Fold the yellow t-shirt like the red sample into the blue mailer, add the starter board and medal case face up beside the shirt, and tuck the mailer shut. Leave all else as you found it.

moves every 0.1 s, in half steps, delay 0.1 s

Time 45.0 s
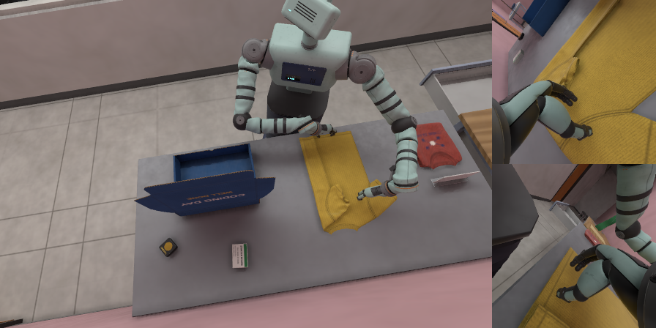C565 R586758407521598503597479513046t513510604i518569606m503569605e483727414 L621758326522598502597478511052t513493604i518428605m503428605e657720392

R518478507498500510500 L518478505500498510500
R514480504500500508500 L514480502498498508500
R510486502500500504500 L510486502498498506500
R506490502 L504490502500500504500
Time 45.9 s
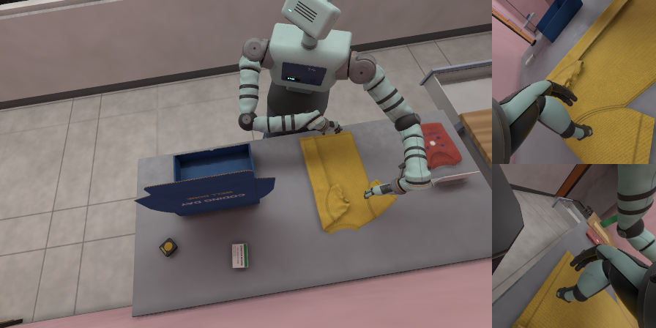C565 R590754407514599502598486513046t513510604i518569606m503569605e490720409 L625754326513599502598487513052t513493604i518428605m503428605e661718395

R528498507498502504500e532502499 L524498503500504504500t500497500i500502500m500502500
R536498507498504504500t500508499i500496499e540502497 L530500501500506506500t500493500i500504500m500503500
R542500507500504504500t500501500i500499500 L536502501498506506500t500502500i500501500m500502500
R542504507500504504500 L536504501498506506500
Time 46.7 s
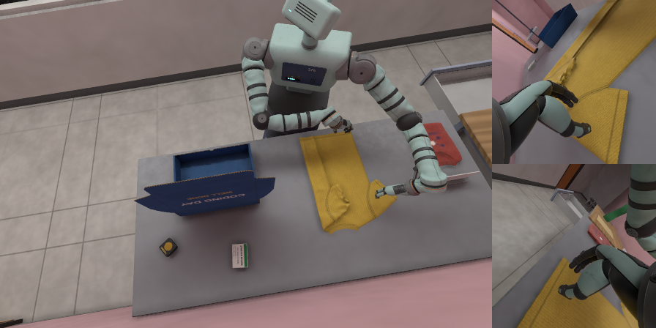C565 R606756410507600501599493509035t513515604i518563606m503564605e507717408 L638756326505600500600495505044t513489605i518433605m504432605e662718396

R532514507500504504500e540468495 L524514505500506504500
R526516505498504504500e538472497 L518516505500506504500
R518516505498502504500e530480499 L512514504
R512512504e522488503 L508510504498502502500
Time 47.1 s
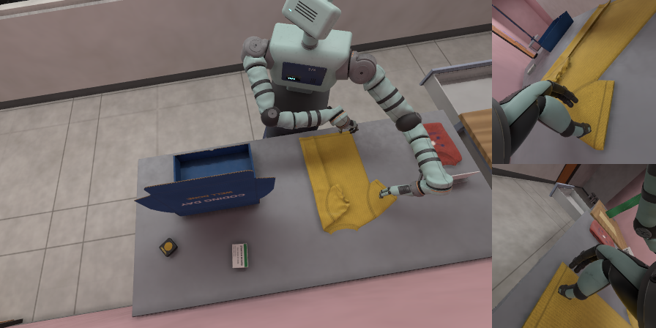C565 R613760411503600500600497507035t513515604i518563606m503564605e516710407 L643760326500600500600500500044t513489605i518433605m504432605e662718395

R506504504 L504504504
hold
L498496504
hold
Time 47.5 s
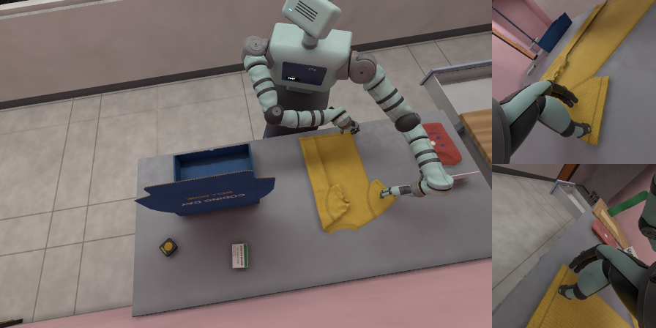C565 R615762411502600500600498507035t513515604i518563606m503564605e519708407 L645762326499600500600501499044t513489605i518433605m504432605e661719395

R498498502
R498504500e504498498 L502502504
R498510500e506494498 L502508504
R498510502e506492498 L500510502
R498508502e506492500 L500508502
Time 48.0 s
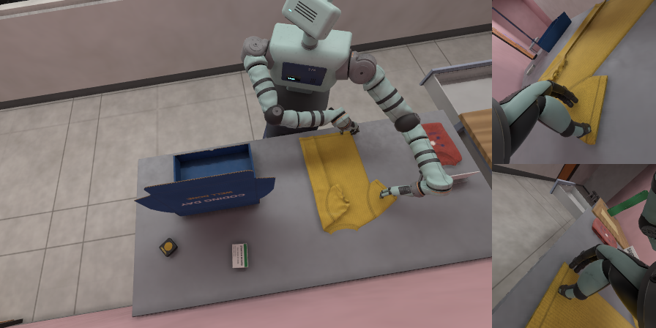C565 R615763411502600500600498507035t513515604i518563606m503564605e519708407 L645763326499600500600501499044t513489605i518433605m504432605e661720396

R498506502 L500506504
R498504504 L500502504
hold
hold
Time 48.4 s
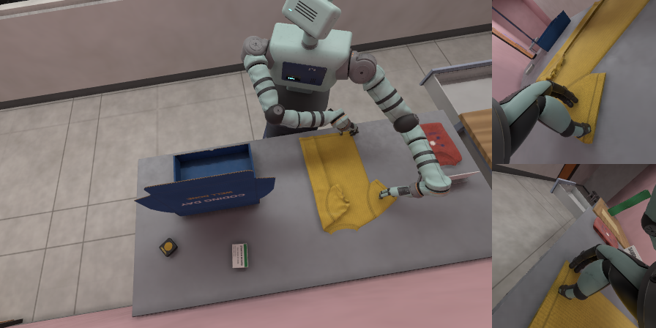C565 R615765411502600500600498507035t512515604i518563606m503564605e519706407 L645765326499600500600501499044t513489605i518433605m503432605e660720395

Li500499500
Rt501499500 Lm500501500
Rt501501500i500498500m500498500 Lt500498500i500502500m500503500
Rt501507499i500494499 Lt501492499i500505499
Rt502516497i500489498m500495499 Lt501484498i500510499m500505499
Rt502522495i500486497m500494499 Lt501480496i499513498m500507499
Rt502520494i499488496m500493498 L498498502t501485497m500507499
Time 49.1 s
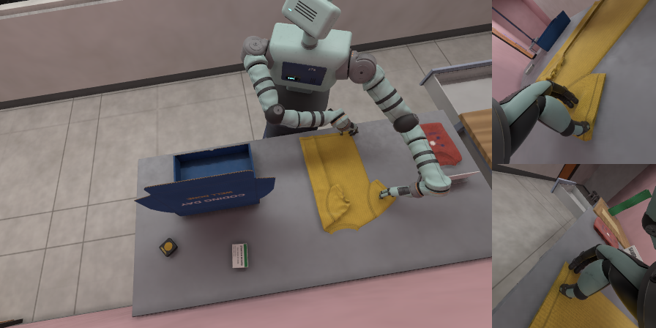C565 R615765411502600500600498507027t513520604i518558605m503562605e519707407 L645765326499600499600501499034t513483604i518437605m503434605e660720395

Rt501510497i500493498m500494499 Lt500494499
R498498502t500501500i500497500m500497500 L496496504t500500501i500502500m500503500
Rt500498502i500499501 L496496504t499505502i501499501
R496498502t500500501i500498500 L494496504t499508502i501496502m500500501
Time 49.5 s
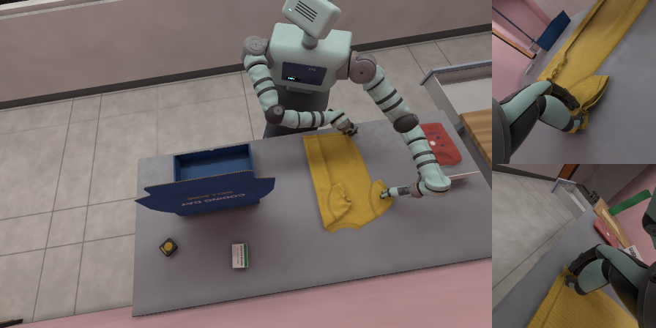C565 R615765411502600500600498507006t514534601i518550603m503555603e519707407 L645765326499600500600501499014t514470602i517446603m503441604e660720395

R494498502t500500501i500498500m500499501 Lt499510502i501494502m500499501
Rt500502500i500497500m500498501 L494498502t500507502i500497501m500500501
R496498502t500505499i500495499m500497500 L494498502t500505501
R496500502t501508497i500492498m500495499 L494498502t500500501i500501500m500502500
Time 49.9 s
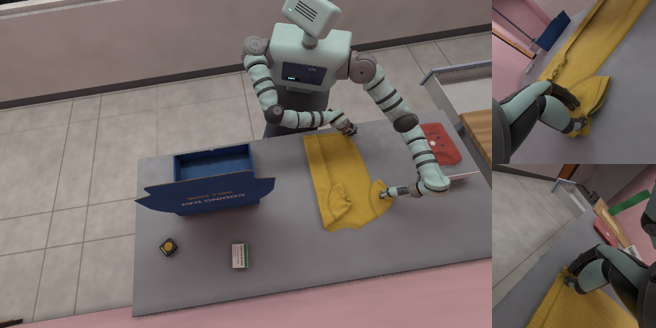C565 R614765410502600500600498507007t514533602i518550604m503554605e519707406 L644765326499600500600501499024t513478604i518443605m503441605e660720395

R494500504t501514495i499488496m501493498 L494498502t500495499i500503500m500501500
Rt502516493i499487495m501493498 L494498504t501485496i500509498m500504499
R494500502t502521490i499484493m501492497 L494500504t502475491i499515495m500507497
R494500502t503522489i499483492m500492497 L494498502t503472488i499517493m500509497
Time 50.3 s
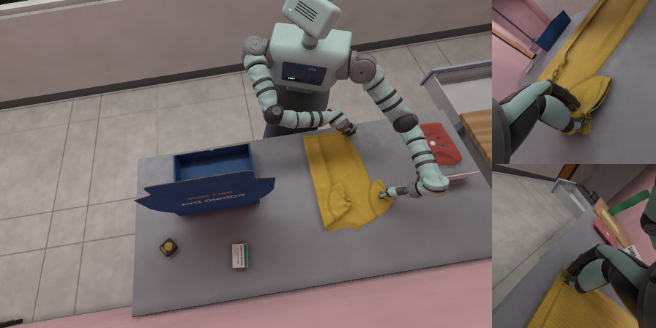C565 R613765411502600500600498506003t514534602i517549604m504550604e518707406 L643765326500600500600500499017t513475604i518446605m504443605e660721396

R494500502i499482492 L494496502i499513495m500508498
R494500502t502523488m500491496 L494496504i500513495m500505499
R494500502 L494496504t503482491m500504499
Ri501481492 L494496502t503481491i500515494m500504499
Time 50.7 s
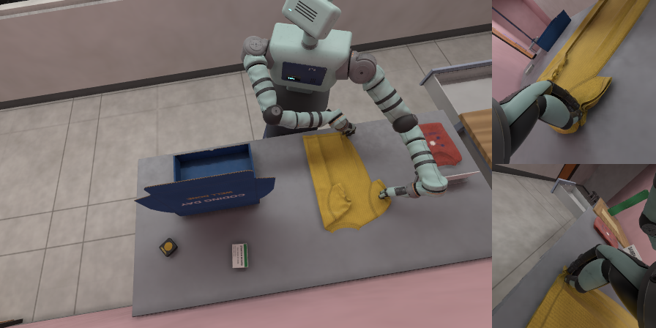C565 R613765410502600500600498507001t513535602i515548604m503549604e517707406 L642765326499600500600501499000t513463601i517451603m503451603e660721396

R496500502 L492496502i498516493m500505498
L492498504t502481490i498517493
Rt504524487i500481491m500491496 L494498504t502481490i498518493m501504499
R498500504500500502500 Li500518492
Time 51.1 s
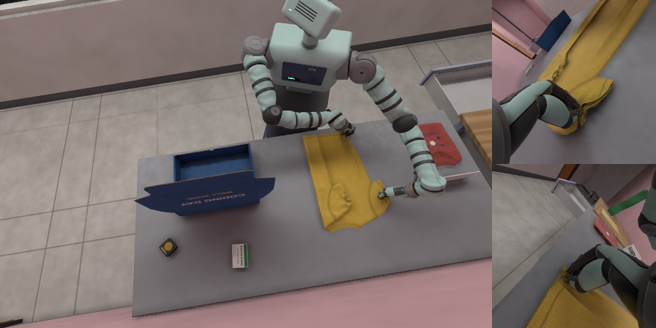C565 R612765410502600500600498506001t513534603i517548605m504549604e516707406 L641765326499600500600501499000t513462601i517451604m503454602e660721396

Lt503482490i494515493m501505498
Rt503525487 L498496502t503485492i494511495m500507497
Ri499481491
hold
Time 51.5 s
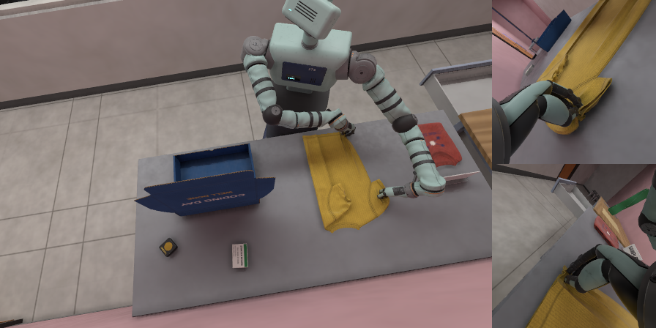C565 R612765410501600500600499506001t513534603i517547605m503548604e517706406 L640765326499600500600501499000t512456599i523459603m504453603e660722396

Lt504485492m500508497
Rm501491496
Li495508496m501509497
Lt504486492
